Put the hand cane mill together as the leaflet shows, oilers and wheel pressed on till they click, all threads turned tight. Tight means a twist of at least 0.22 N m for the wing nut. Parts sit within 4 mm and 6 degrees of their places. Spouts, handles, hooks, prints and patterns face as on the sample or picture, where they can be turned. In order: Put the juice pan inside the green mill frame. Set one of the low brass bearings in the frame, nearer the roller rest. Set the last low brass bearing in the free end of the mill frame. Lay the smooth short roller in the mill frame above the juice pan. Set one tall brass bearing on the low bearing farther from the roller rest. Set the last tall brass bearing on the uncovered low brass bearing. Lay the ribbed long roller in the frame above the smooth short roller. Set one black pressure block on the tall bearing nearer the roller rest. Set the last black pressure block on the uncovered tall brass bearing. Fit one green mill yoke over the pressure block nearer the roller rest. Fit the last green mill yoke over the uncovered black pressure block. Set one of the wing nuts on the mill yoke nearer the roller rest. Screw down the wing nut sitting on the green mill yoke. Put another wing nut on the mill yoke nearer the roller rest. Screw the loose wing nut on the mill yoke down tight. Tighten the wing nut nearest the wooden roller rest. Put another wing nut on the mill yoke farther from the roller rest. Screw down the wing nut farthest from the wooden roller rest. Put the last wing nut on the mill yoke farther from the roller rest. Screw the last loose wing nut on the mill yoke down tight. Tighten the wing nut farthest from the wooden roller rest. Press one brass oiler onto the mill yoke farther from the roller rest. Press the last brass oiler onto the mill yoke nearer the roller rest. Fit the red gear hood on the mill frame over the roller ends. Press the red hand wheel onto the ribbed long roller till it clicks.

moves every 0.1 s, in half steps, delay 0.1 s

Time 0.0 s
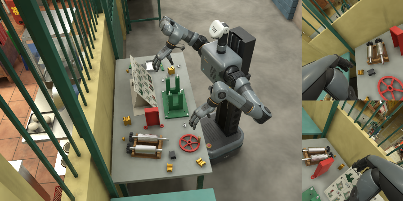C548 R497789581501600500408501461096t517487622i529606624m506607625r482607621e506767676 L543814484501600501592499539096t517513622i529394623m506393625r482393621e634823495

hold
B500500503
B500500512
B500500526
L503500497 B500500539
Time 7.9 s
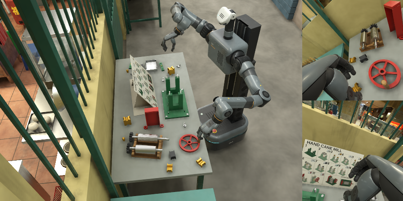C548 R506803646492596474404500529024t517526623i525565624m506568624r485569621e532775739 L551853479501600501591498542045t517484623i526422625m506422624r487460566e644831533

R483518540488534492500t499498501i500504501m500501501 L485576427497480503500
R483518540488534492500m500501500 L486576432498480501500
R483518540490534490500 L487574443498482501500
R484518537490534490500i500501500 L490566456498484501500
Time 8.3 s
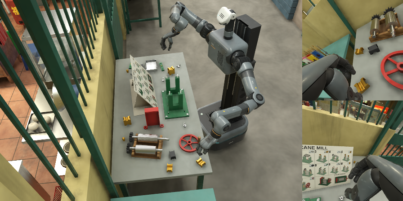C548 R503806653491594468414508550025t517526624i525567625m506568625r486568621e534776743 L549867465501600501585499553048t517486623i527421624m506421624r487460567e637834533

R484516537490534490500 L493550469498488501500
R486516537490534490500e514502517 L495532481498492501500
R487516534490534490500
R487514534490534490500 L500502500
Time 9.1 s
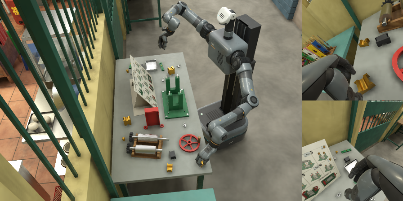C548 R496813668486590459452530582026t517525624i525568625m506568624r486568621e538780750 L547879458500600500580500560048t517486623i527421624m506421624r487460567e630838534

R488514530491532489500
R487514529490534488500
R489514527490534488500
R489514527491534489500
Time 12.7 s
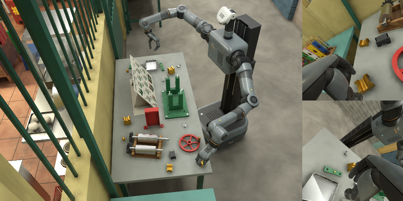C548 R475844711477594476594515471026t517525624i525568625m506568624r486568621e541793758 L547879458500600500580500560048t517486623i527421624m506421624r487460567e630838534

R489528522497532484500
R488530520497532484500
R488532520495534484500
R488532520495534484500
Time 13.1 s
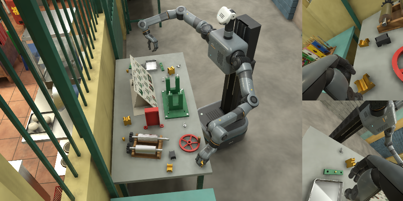C548 R473851715483596479585503448026t517525624i525568625m506568624r486568621e540796758 L547879458500600500580500560048t517486623i527421624m506421624r487460567e630838534

R488532520496532485500
R490534519496532485500e496508498
R491538518495532484500
R488538517495532484500
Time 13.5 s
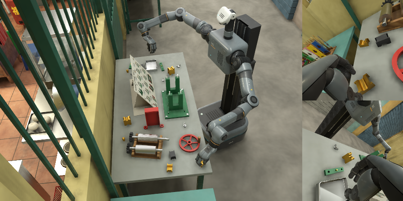C548 R471857719489597479571493430026t517525624i525568625m506568624r486568621e539798758 L547879458500600500580500560048t517486623i527421624m506421624r487460567e630838534

R491540518495532484500
R490542516492532484500
R491544515492532484500
R493544514492532484500
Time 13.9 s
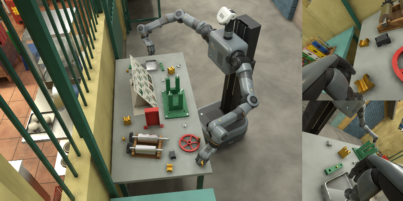C548 R469867723498597475548479415026t517525624i525568625m506568624r486568621e537804757 L547879458500600500580500560048t517486623i527421624m506421624r487460567e630838534

R493542511492528484500
R495538509493522485500
R497528505494516489500
R497518503496510493500
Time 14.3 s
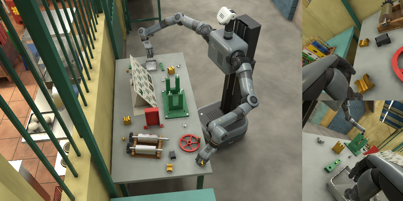C548 R467875725503595470529470409026t517525624i525568625m506568624r486568621e536808757 L547879458500600500580500560048t517486623i527421624m506421624r487460567e630838534

R498508501497506497500
hold
R500498500500500500500
hold
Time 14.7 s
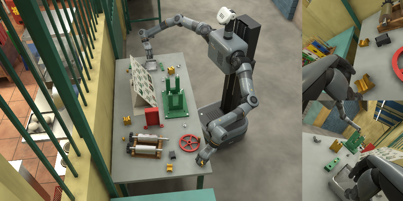C548 R467877725505594468523467408026t517525624i525568625m506568624r486568621e536810756 L547879458500600500580500560048t517486623i527421624m506421624r487460567e630838534

hold
R503508503
R505516503
R505526503500502500500
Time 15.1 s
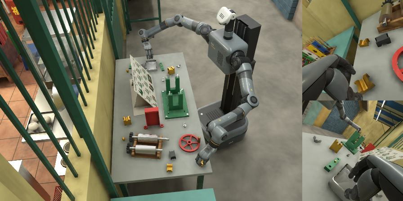C548 R467879726505595468523467408026t517525624i525568625m506568624r486568621e536811756 L547879458500600500580500560048t517486623i527421624m506421624r487460567e630838534

R504532505
R503532503
R501528502501500502500
R500520500
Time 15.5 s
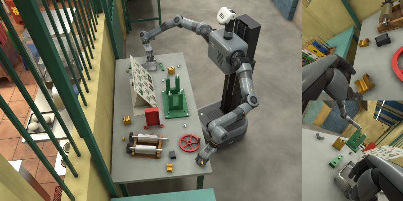C548 R468884726505594468522467408026t517525624i525568625m506568624r486568621e536813756 L547879458500600500580500560048t517486623i527421624m506421624r487460567e630838534

R500512500
hold
hold
Rt500504500i500497500m500498500r500497500
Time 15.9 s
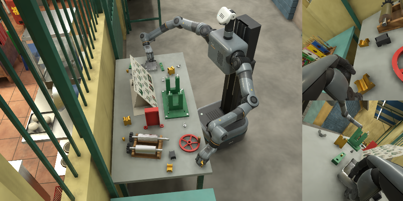C548 R468887726504595468522468408026t517525624i525568625m506568624r486568621e535815756 L547879458500600500580500560048t517486623i527421624m506421624r487460567e630838534

Rt500506500i499494500m500496500r500495500
Rm500496500r500495500
Rt500505500i499494500m500496500r500494500
R500500500t500505500i499494500m500496500r500494500
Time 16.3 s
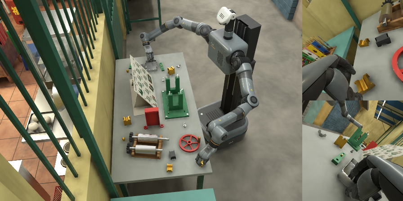C548 R468887726504595468522468408017t517530624i525563625m506565624r486564621e535815756 L547879458500600500580500560048t517486623i527421624m506421624r487460567e630838534

Rt500505500i499494500m500496500r501494500
Rt500505500m500495500r501494500
Rt500505500i500500499m500495500r501494500
Rt500505500m500495500r500495500
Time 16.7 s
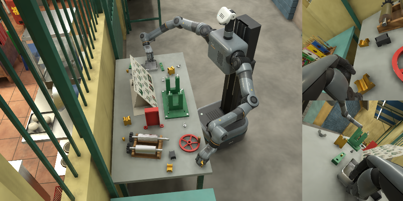C548 R468887726504595468522468408006t517536624i524557625m506560624r487557621e535815756 L547879458500600500580500560048t517486623i527421624m506421624r487460567e630838534

Rt500500499m500495500
Rm500495500
Rt501507498i500497499m500499499r500499499
Rt503523492i499490496m500497497r500498499
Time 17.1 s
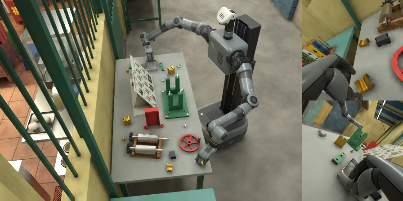C548 R468887726504595468522468408003t517537623i525558624m506554625r487552621e535815756 L547879458500600500580500560048t517486623i527421624m506421624r487460567e630838534

Rt505535484i499483493m500493496r500497498
R500498500t505535481i498480491m500490495r500494497
R500494500
R502486499500498500500t505532482i498479490m500489494
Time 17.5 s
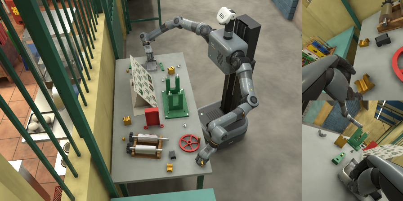C548 R468888726504595468522468408000t517543623i524558624m506555624r487552621e535815756 L547879458500600500580500560048t517486623i527421624m506421624r487460567e630838534

R507474499500492500500
R511462501500486500500
R521452504499478498500
R532450505499470498500
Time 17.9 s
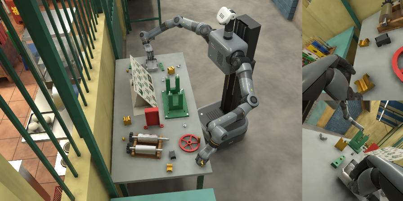C548 R469883726506595469528469409000t517543623i525558624m506555624r487552621e535812756 L547879458500600500580500560048t517486623i527421624m506421624r487460567e630838534

R540454508500466500500
R549464512500466500500
R557476516499466498500
R558486517499464498500
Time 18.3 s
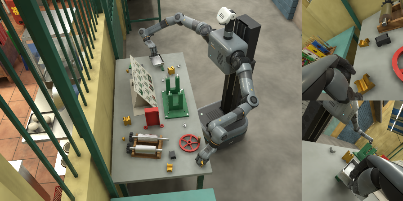C548 R480873729514595472551469420000t517543623i524558624m506555624r487552621e538806759 L547879458500600500580500560048t517486623i527421624m506421624r487460567e630838534

R558500517499464498500
R558512517499464498500
R552526517499466498500e505492503
R543534514499468498500
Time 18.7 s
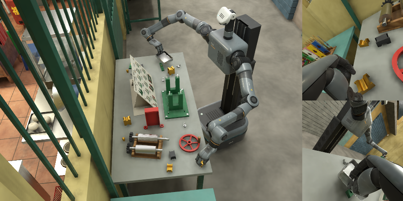C548 R492874732521595476570468436000t517543623i524558624m506555624r487552621e541803760 L547879458500600500580500560048t517486623i527421624m506421624r487460567e630838534

R529538507500472497500
R518538503500480497500
R511528501500488500500
R506516501500494500500
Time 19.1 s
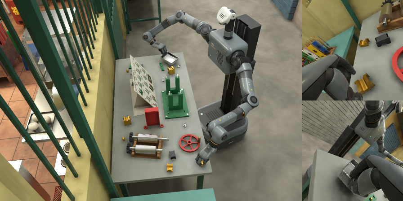C548 R498881734526595480580468449000t517543623i525558624m506555624r487552621e540805759 L547879458500600500580500560048t517486623i527421624m506421624r487460567e630838534

R501506502
hold
hold
hold
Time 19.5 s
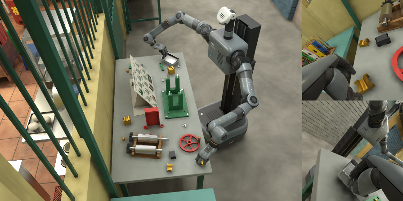C548 R499883734526595481581468452000t517543623i525558624m506555624r487552621e539806759 L547879458500600500580500560048t517486623i527421624m506421624r487460567e630838534

R502502499t504531483i498478490
R502508499
R500514500499500498500
R500516500
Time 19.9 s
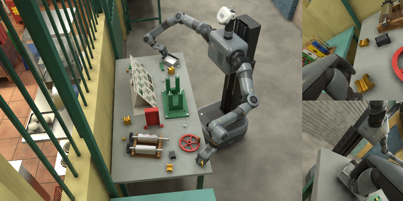C548 R499885734526595481581468451000t517543623i524558624m506555624r487552621e538807759 L547879458500600500580500560048t517486623i527421624m506421624r487460567e630838534

R500514500
R500510500t503524489i499483493m500492496r500495498
Rt501509497i500494498m500497499r500498499
Rt500499500i500501500m500501500r500501500
